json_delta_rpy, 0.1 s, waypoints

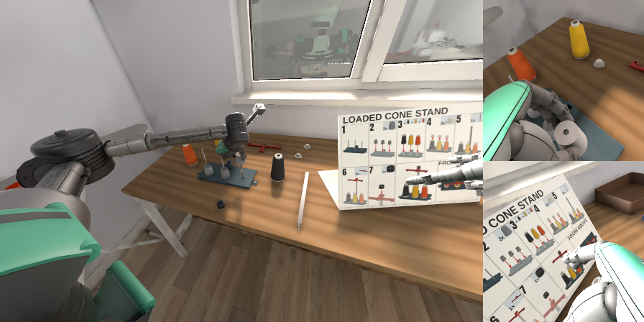R 551 -130 238, 46 55 -70, 77 -64 1, 96, tips 15 -12 123, 23 106 124, 6 106 125, -10 40 66, -21 39 60. L 549 344 137, 36 -6 -93, -23 -97 -3, 24, tips 14 -26 124, 23 -66 125, 6 -66 126, -10 -43 56, -22 -42 51. Base. Head 33 28. Camera 164 49 485, 63 47 -61, 53 -84 -11

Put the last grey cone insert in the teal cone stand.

{"right": {"position": {"x": 0.4, "y": 0.1, "z": -0.2}, "rotation": {"roll": 0.0, "pitch": -0.4, "yaw": 0.2}, "thumb": {"thumb_x": -0.2, "thumb_y": 0.3, "thumb_z": 0.1}, "index": {"index_x": -0.1, "index_y": 0.1, "index_z": -0.1}, "middle": {"middle_x": -0.1, "middle_y": 0.0, "middle_z": 0.0}, "ring": {"ring_x": -0.6, "ring_y": -0.2, "ring_z": 0.6}, "little": {"little_x": 0.5, "little_y": -0.8, "little_z": 0.1}}, "left": {"position": {"x": 0.4, "y": 0.2, "z": -65.7}, "rotation": {"roll": 0.0, "pitch": -0.1, "yaw": 0.0}, "grip": 0.10, "thumb": {"thumb_x": 2.8, "thumb_y": -20.1, "thumb_z": -6.1}, "index": {"index_x": -1.7, "index_y": 11.7, "index_z": -3.7}, "middle": {"middle_x": 0.7, "middle_y": 9.1, "middle_z": -3.6}, "ring": {"ring_x": -0.2, "ring_y": -0.4, "ring_z": -0.3}, "little": {"little_x": 0.7, "little_y": 0.8, "little_z": 0.9}}}
